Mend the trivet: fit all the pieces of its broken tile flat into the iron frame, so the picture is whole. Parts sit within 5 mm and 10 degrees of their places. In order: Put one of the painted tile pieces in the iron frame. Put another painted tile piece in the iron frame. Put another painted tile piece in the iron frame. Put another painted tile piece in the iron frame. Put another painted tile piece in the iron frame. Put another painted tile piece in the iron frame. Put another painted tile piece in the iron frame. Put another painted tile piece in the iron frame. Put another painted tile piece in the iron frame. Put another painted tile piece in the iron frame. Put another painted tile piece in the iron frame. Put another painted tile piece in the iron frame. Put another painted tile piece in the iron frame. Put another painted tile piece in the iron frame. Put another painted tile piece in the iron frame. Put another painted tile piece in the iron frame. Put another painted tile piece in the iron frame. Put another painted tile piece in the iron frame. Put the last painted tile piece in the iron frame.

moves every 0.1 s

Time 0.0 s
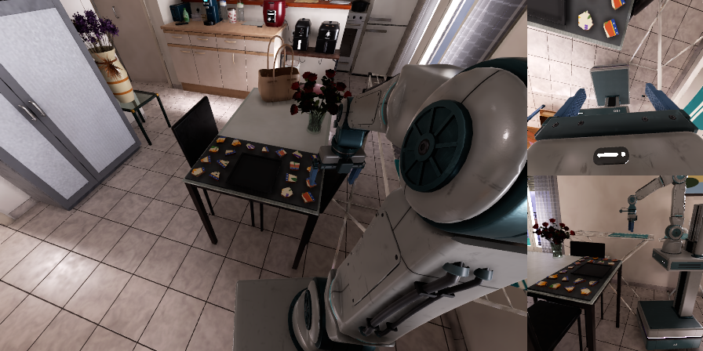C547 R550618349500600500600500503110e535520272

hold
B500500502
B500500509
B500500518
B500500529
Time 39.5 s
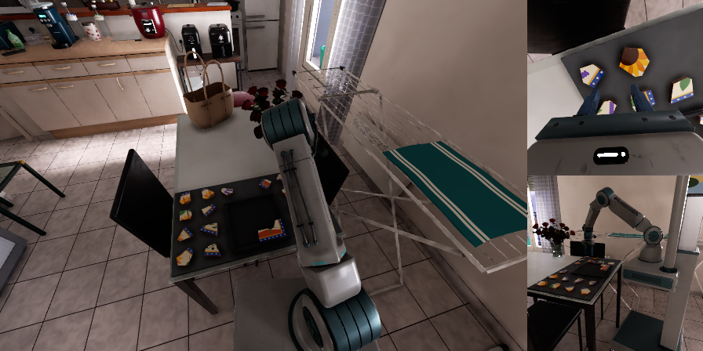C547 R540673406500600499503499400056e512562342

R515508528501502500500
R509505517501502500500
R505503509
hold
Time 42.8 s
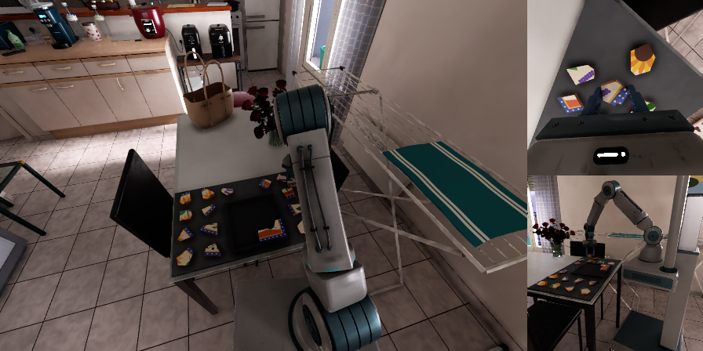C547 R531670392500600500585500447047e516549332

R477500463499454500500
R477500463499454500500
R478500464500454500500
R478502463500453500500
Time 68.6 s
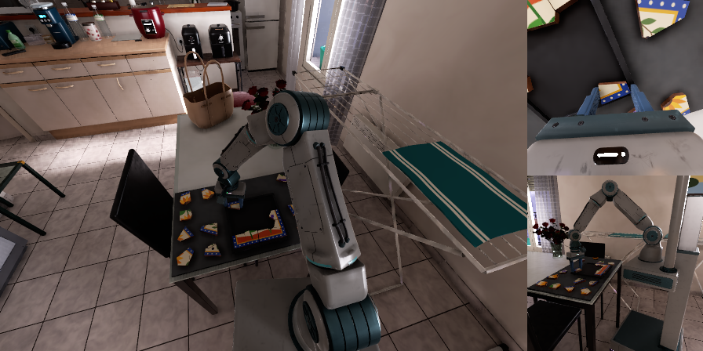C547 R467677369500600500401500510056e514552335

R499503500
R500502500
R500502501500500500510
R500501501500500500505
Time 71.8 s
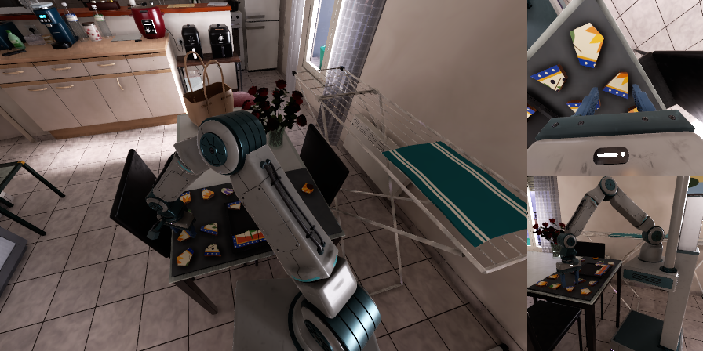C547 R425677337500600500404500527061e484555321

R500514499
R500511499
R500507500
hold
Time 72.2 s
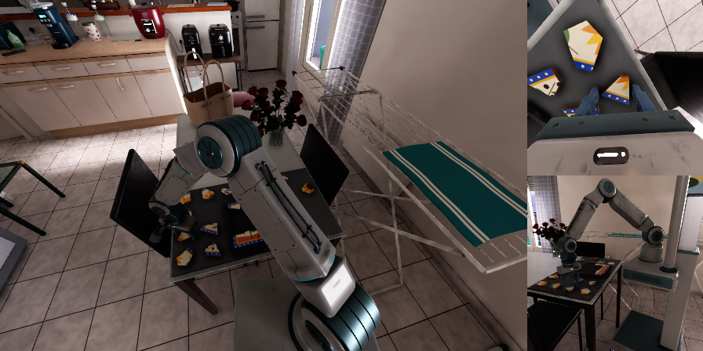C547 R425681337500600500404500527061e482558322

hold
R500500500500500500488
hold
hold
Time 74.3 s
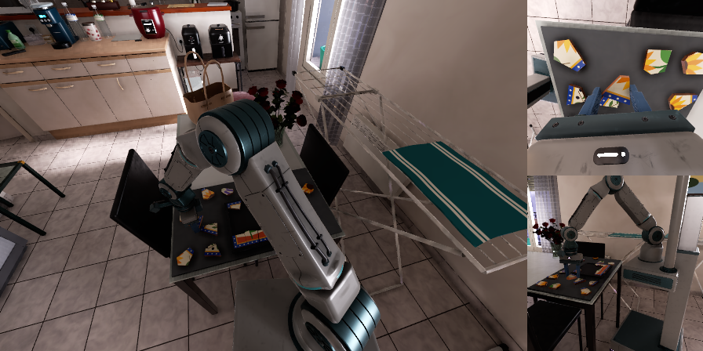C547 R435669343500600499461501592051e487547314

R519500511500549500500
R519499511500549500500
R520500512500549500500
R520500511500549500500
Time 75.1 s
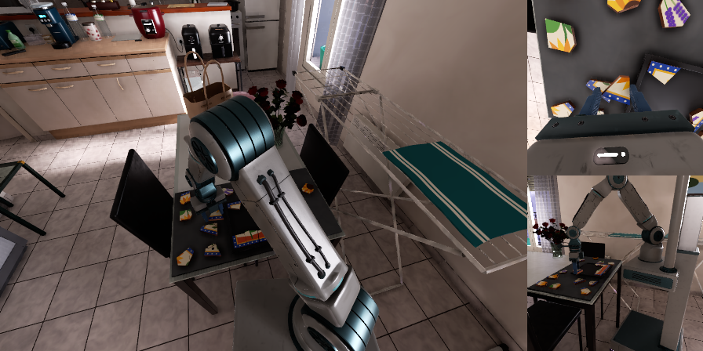C547 R451669352499600500584501554051e487544308

R520501511500549499500
R520503511500549500500
R519504512501549500500e491504495
R519505511501549500500e490505495
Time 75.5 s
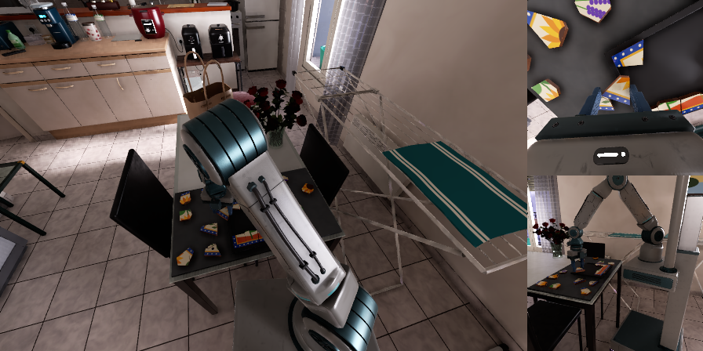C547 R458670356500600500599500487051e484545306

R518505510500545500500e490506498
R517505509500540500500e493505500
R513504508500532500500
R509504505501524500500
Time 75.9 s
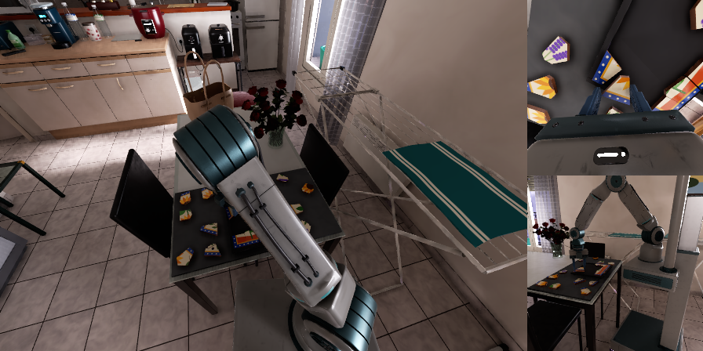C547 R465672360500600500573500432051e481547306

R505503503500514500500
R503502502500508500500
hold
R501500500
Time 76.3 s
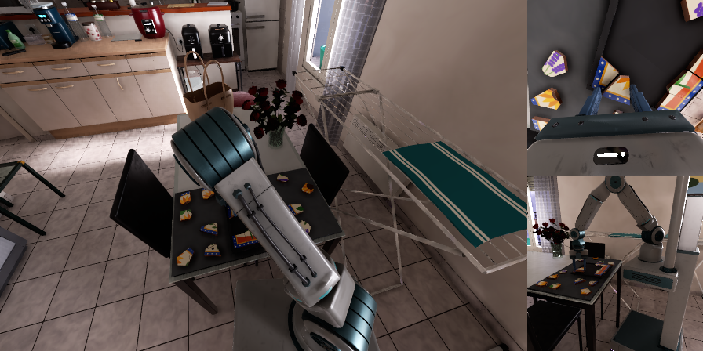C547 R466673361500600501566500425051e480548306

hold
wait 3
R501501500500501500500
R502503499
R501505499
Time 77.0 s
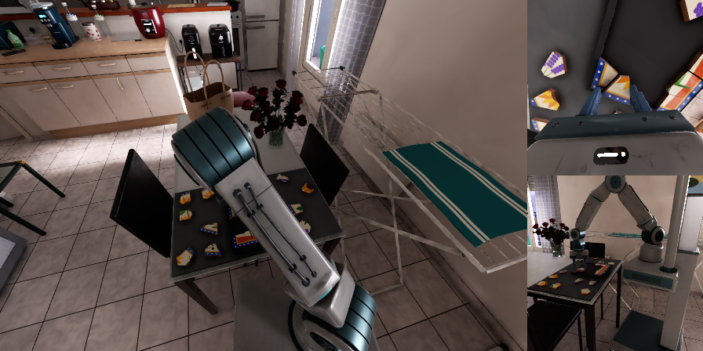C547 R467674361500600501565500424051e480548306

R500505500
R500504501
R500503501
R499502500
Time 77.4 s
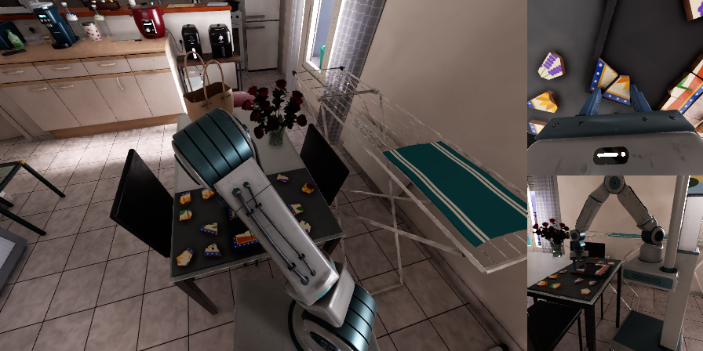C547 R467676361500600501565500424051e480549307

hold
R500501500
R501501500500500500510
R500500500500500500505
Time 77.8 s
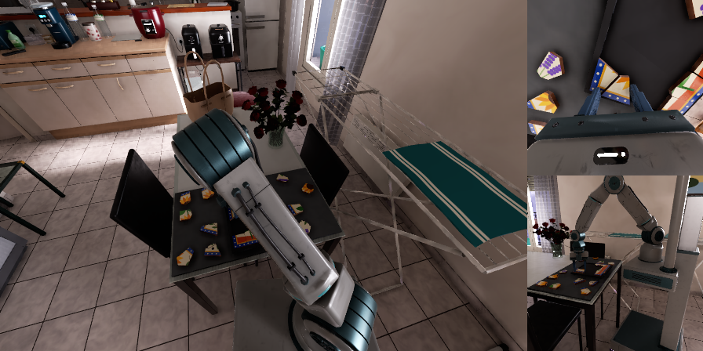C547 R467676361500600501565500424054e480549308

R500500500
hold
hold
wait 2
R500494500
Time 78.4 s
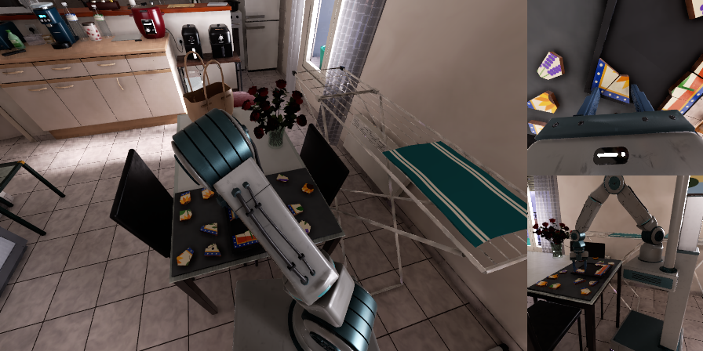C547 R467676361500600501565501424056e480549308

R499488498500501500500
R497482492500504500500
R494481484500509500500
R489486470500516500500
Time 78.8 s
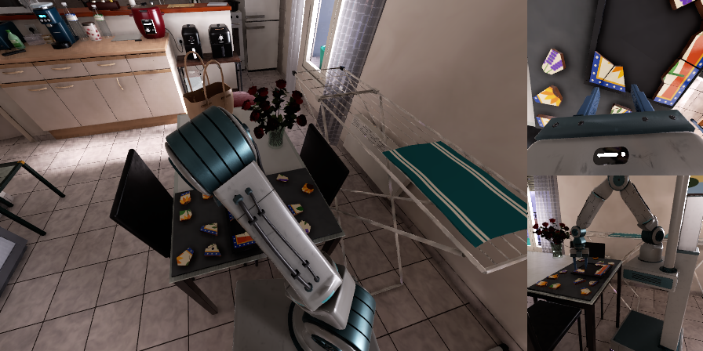C547 R465669356500600501558501419056e481545302

R484494458500522500500
R481499451500526500500
R481501450500528500500
R483506452499526500500
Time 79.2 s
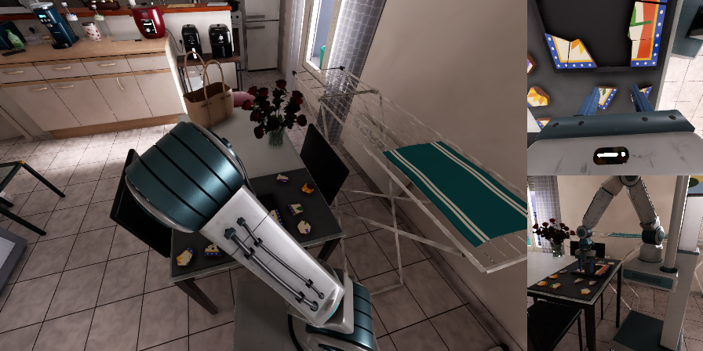C547 R458669337500600500525500403056e477542288

R484510457499523500500
R487513467500519500500
R491513476500514500500
R495511485500508500500
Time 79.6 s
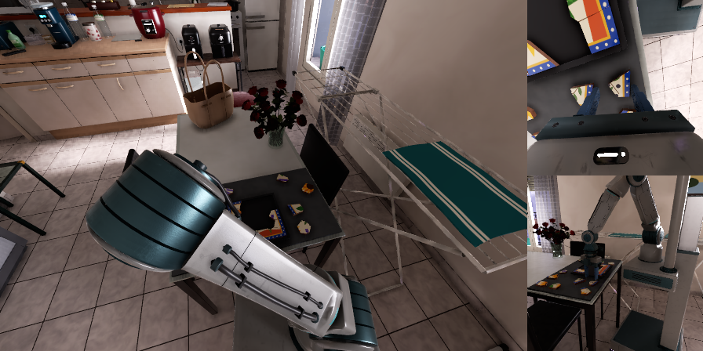C547 R453674325500600500501500400056e473543279

R497507492500504500500
hold
R500501499
hold
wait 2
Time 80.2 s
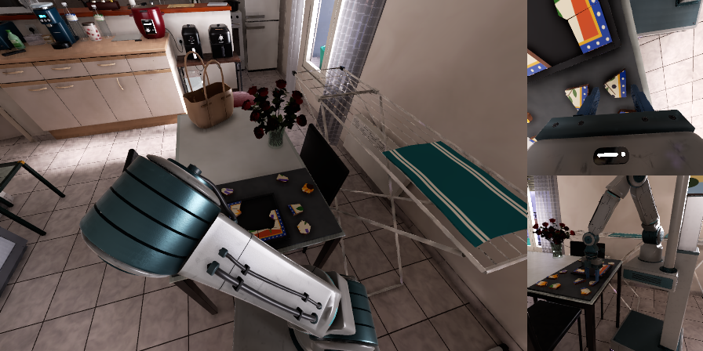C547 R452675323500600500499500400056e471544278

R500507500
R499513500
R499515500
R500511500
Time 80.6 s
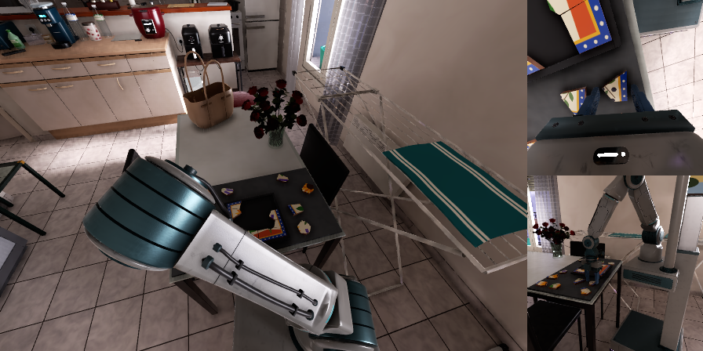C547 R452680323501600500499500400056e469547280

R501507500
hold
hold
R500500500
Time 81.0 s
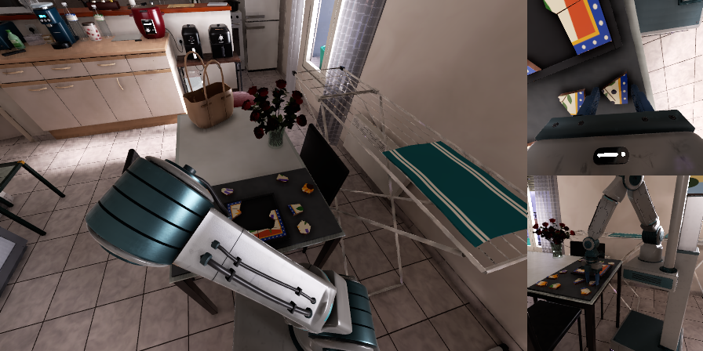C547 R452681323500600500499500400056e468548281

R500500500500500501485
hold
hold
hold
R500500500499500500495
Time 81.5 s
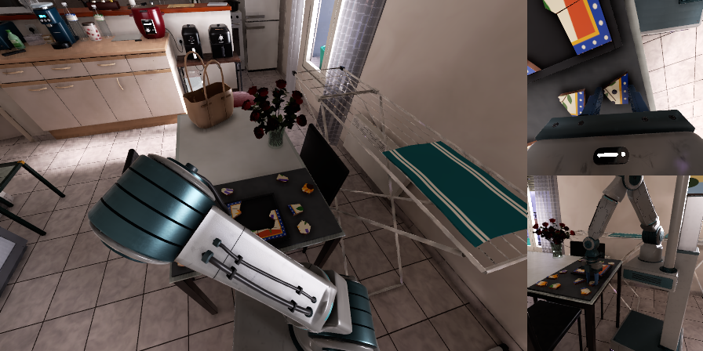C547 R452681323500600500499500400046e469547281

hold
hold
hold
R500492500
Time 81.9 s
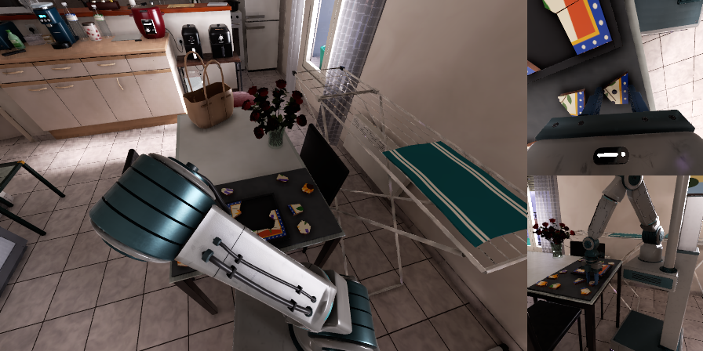C547 R452681323500600500499500400046e469547282

R501483501
R506475505501495500500
R514472512501487499500
R527479524500474499500
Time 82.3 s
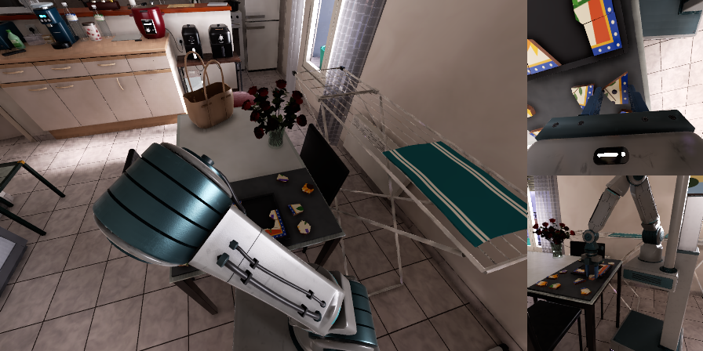C547 R456671326500600500511500401046e475542279

R539488534500462499500
R546496540499456500500e527492540
R547498540500454500500
R547500540500454499500
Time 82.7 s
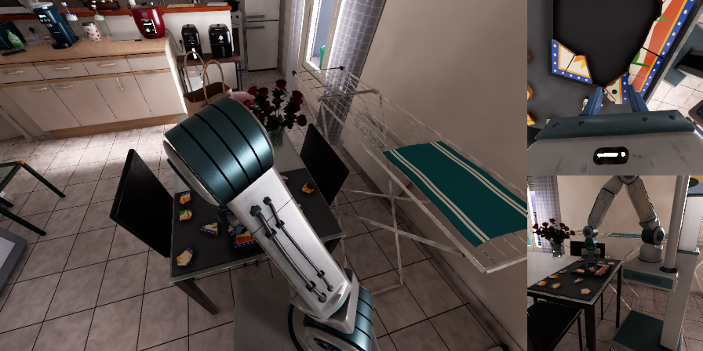C547 R474669342500600500567500426046e486538294

R547500541500454499500
R547501541500454500500
R546503540500454500500
R544505536500457500500
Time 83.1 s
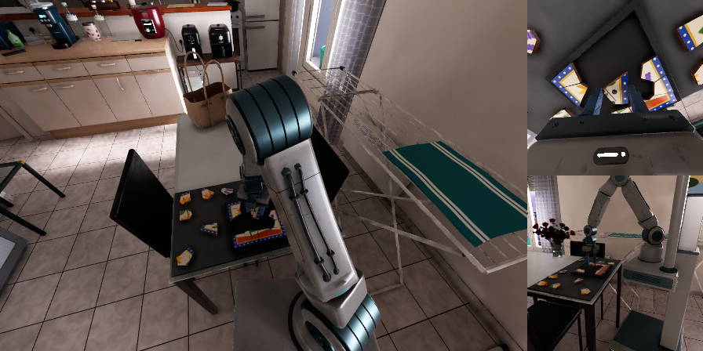C547 R492670358500600500598500481046e499538309

R539507532500462500500
R531507526500470500500
R522506519500478500500
R513504511500486500500
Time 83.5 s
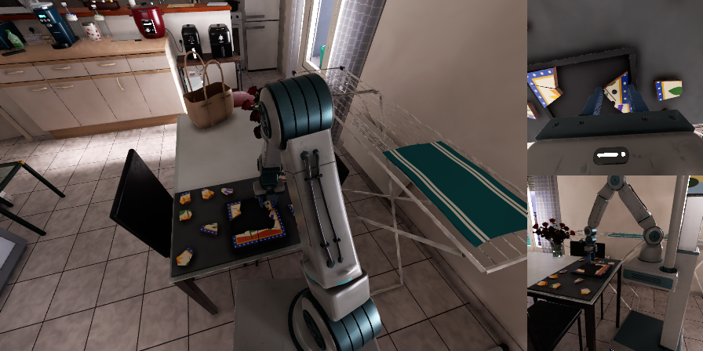C547 R504673367500600500598500520046e510541320

R507502506501492500500
R503501503
R501501501
hold
hold
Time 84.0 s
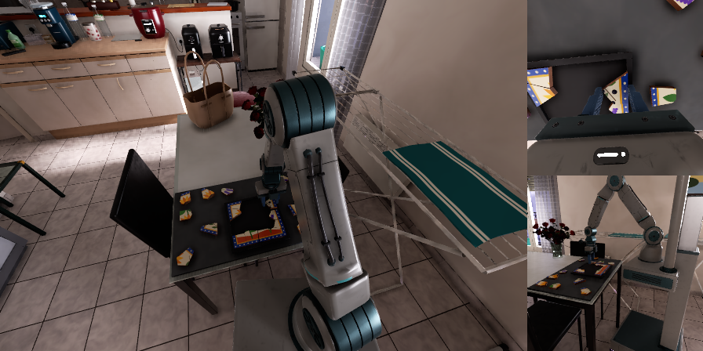C547 R505673369500600501597500524046e511541322

hold
R500500499500499500500
R500501499
R500503499500499500500
R500505500
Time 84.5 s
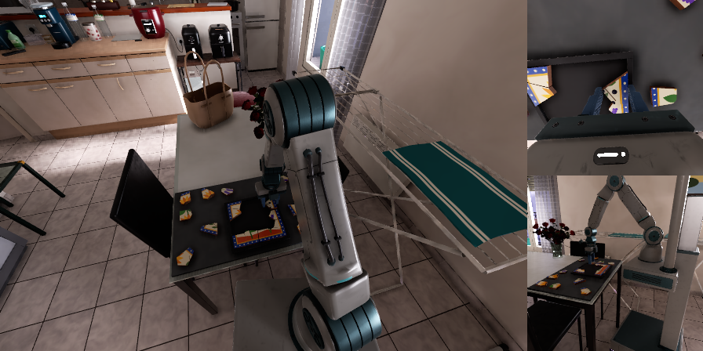C547 R505674368500600501597500526046e511542322

R500506500
R500505500
R501504499
R502504499
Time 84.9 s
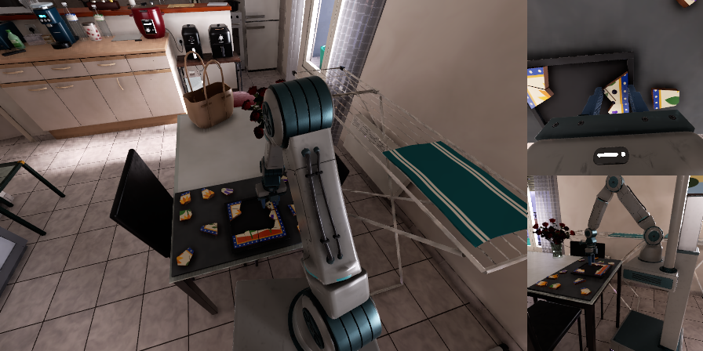C547 R505676368500600501597500526046e511543323

R501504499
hold
R500501500
R500501500500500500510
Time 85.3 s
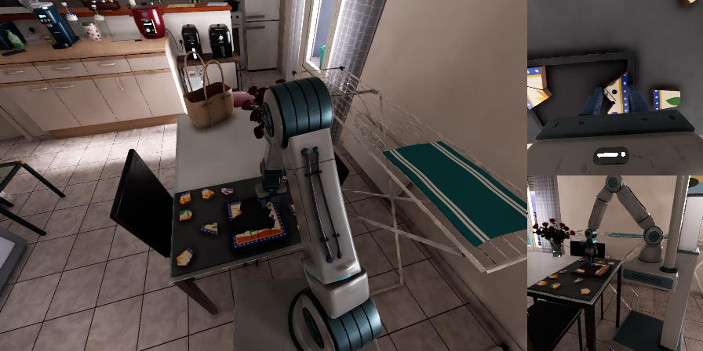C547 R506677368500600501597500526046e511543324

R500501500500500500505
hold
hold
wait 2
R500495500
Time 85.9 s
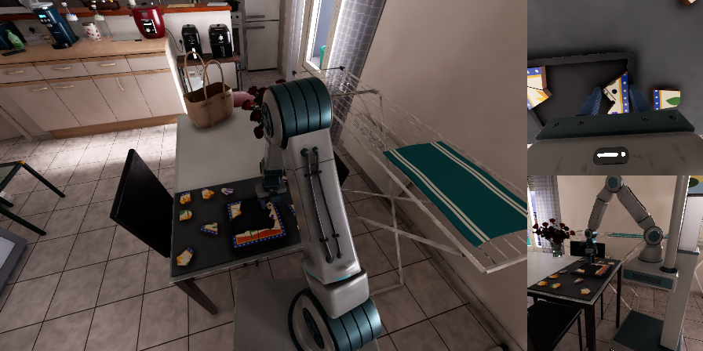C547 R506677368500600501597500526051e511543324

R499488500
R493481503
R483480507500500500512
R462487517499501500500
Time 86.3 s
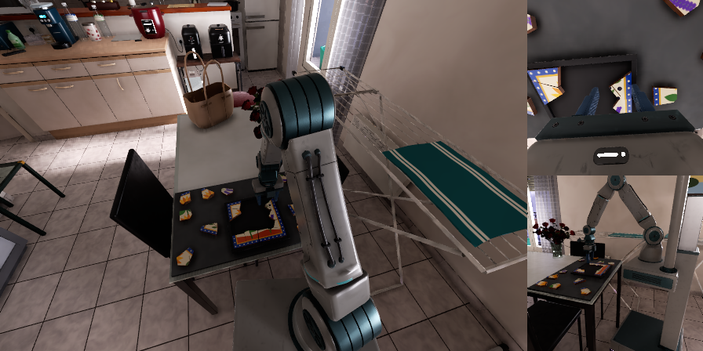C547 R501670370500600501597500525063e510541320

R444495527499502500500
R433501531500503500500
R433502530500503500500
R439504527
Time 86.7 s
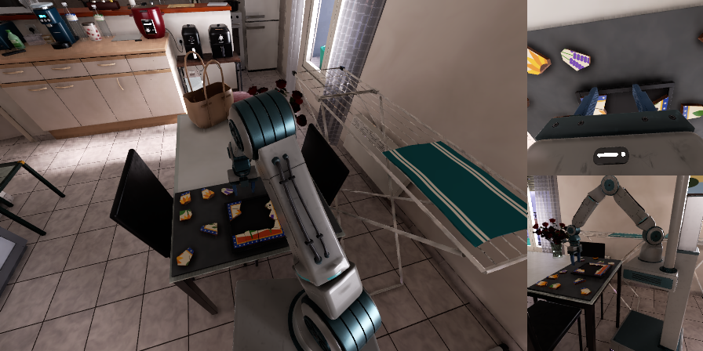C547 R478670381500600500598500522063e497549323

R446508525500502501500
R458511519
R469511514
R481508509
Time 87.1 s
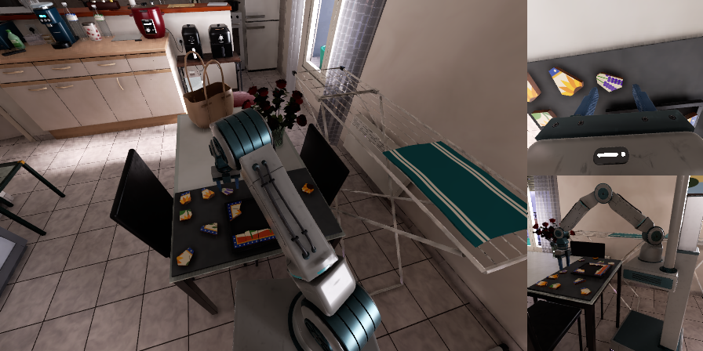C547 R460674389500600499598500520063e488560328

R489506505500501500500
hold
hold
hold
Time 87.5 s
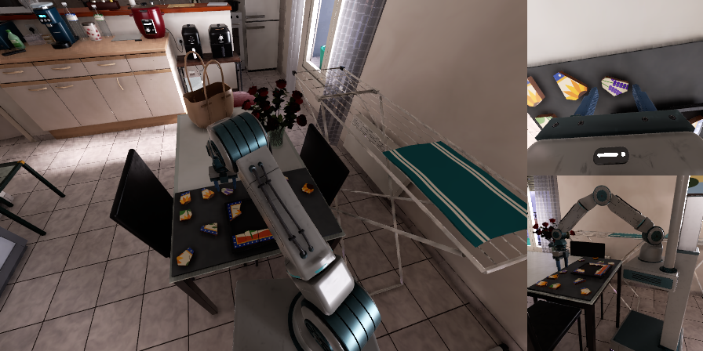C547 R457675391500600499598500519063e486562329

hold
hold
R501506500
R501512500e495506502
R501514500
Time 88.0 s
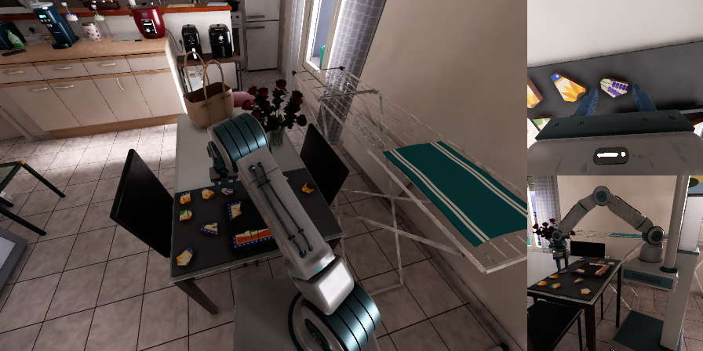C547 R458677391500600499598500519063e485563330

R500511500
R501507501
hold
R500501500
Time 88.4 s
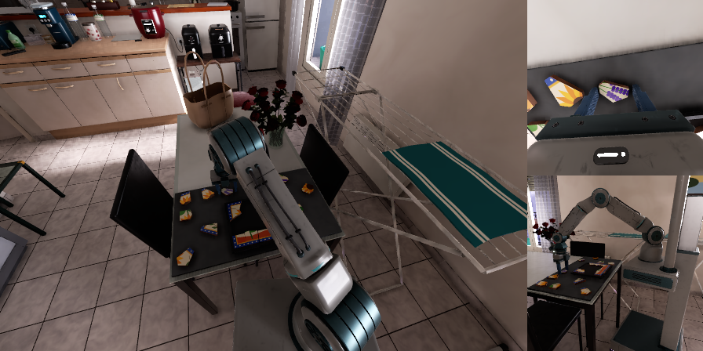C547 R458681391500600499598500519063e484566331

R500500499500500500486
hold
hold
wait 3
R500492500
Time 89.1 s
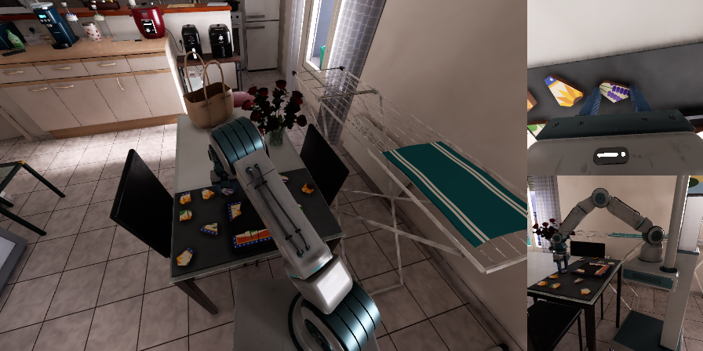C547 R458681391500600499598500519052e484565331

R501484499500499500500
R506475495501493500500
R513472489500485500500
R524478479500472500500
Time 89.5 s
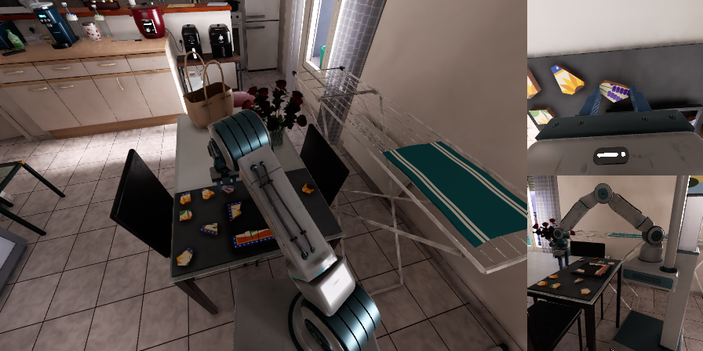C547 R460673389500600500596500529052e488558327

R534489471500460500500
R540496465500452500500
R541498463499450500500
R541499463499450500500
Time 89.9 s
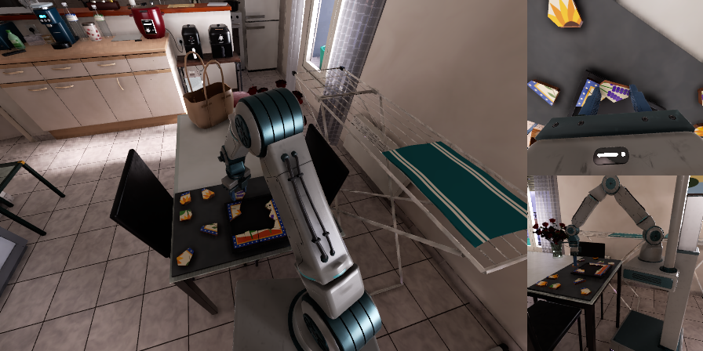C547 R475670375499600500560500580052e502546323

R541500463500450500500
R541501463500450500500
R541502464500451500500
R538505467500454500500
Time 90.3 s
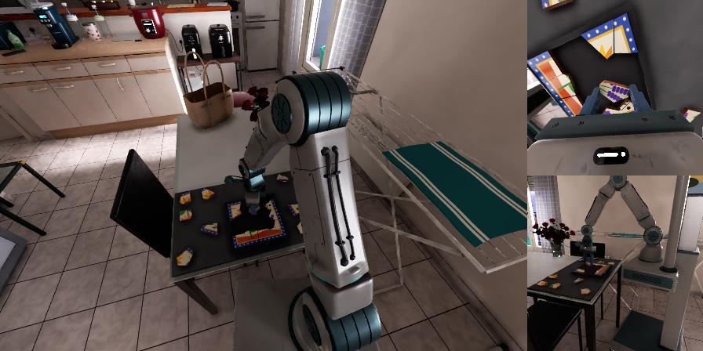C547 R491670360499600500495500600052e517539320

R534506470500459500500
R526507476500467499500
R519506483500476500500
R512505489500485500500
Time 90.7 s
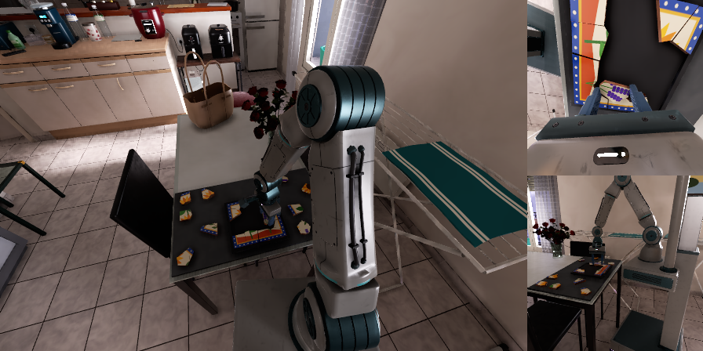C547 R503673350500600500448500586052e525536318

R507503494499492500500
hold
hold
R500500500
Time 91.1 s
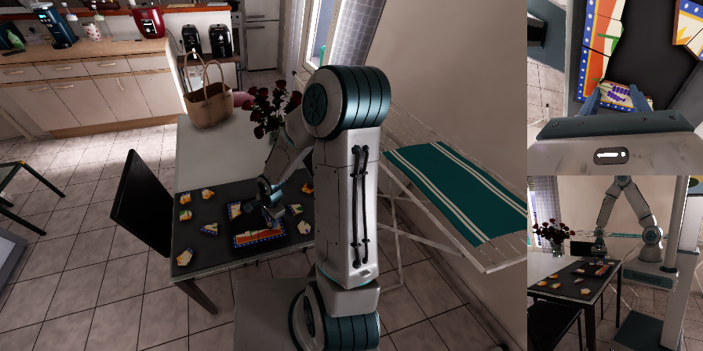C547 R504674348500600499442501582052e526536318

hold
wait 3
R500501500501499500500
R500503500
R501504500
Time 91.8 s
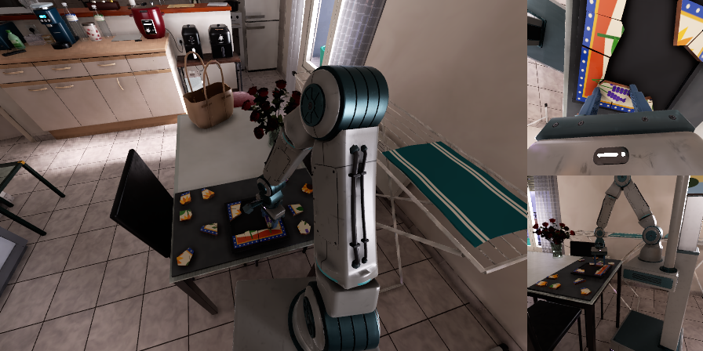C547 R504675348500600500442500581052e526536319

R501505500
R501504499
R501503499
hold
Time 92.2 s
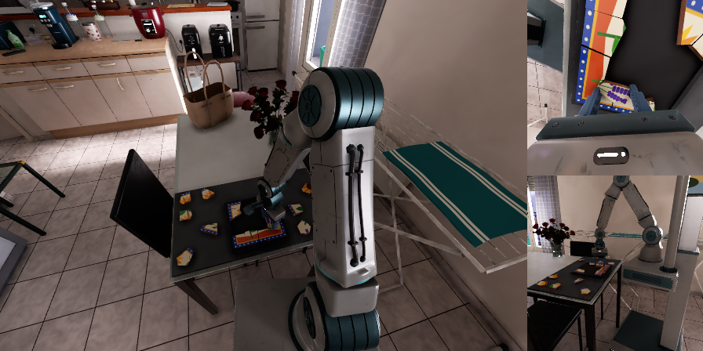C547 R505676348500600500442500581052e525537320

hold
R500501500
R500501500500500500510
R500501500500500500505
hold
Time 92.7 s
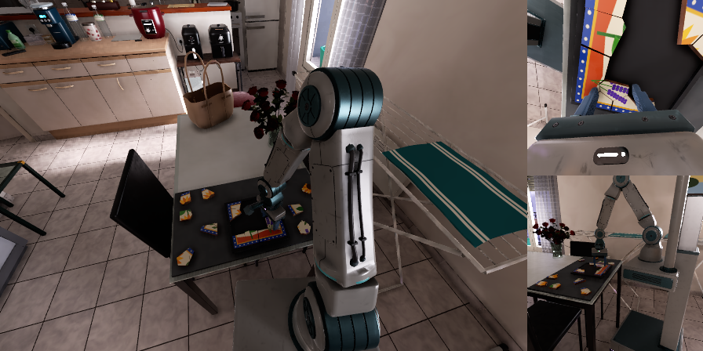C547 R505676348500600500442500581058e525537320

hold
hold
hold
R500494500
R499488500500499500500
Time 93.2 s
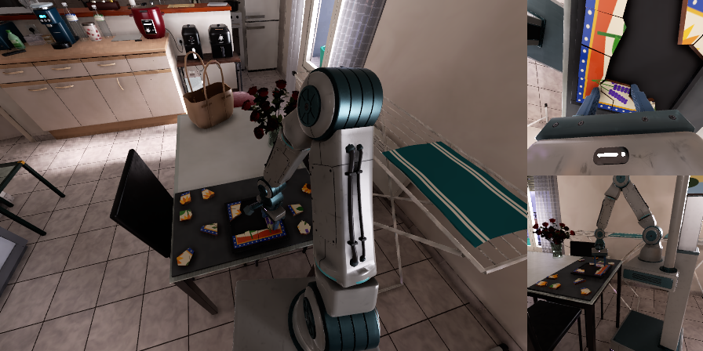C547 R505676348500600500442500581057e525537319

R492482500500496500500
R482481499500491500519
R462486497500481500500e488497492
R446494495500472500500e478504501
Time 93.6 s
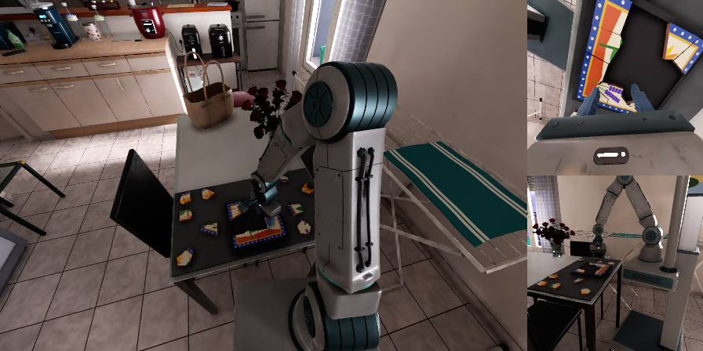C547 R497669348500600500431500573057e524534315

R436500493500467500500e474510508
R435501493500467500500e474513511
R435501493500467501500e473515513
R436502494500467501500
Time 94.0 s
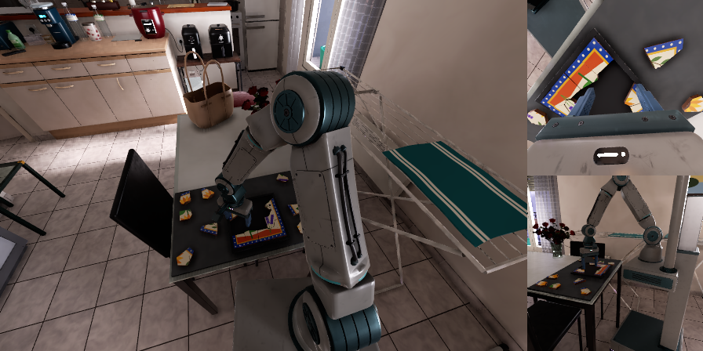C547 R471669345500600500406500534076e514539319

R441507495500469500500
R447511495500473500500
R458513496500478501500
R469511497500484501500
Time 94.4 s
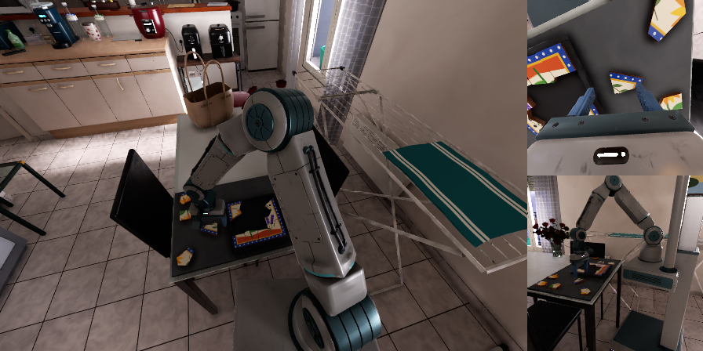C547 R450673343501600500400501495076e503548325

R483509498500490500500
R490506499500495500500
R496503500
hold
